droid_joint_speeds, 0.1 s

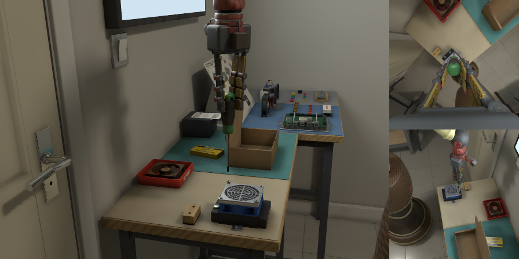R joints 6 3 29 94 0 53 -162, 562 -53 277, 1 0 -100, -41 -91 0, 31. Torso joints 250. Camera 104 754 506, 54 -78 -30, -83 -56 -3

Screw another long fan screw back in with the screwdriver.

[-0.01, -0.01, 0.00, 0.01, 0.00, 0.00, 0.01, 0.86, 0.000]
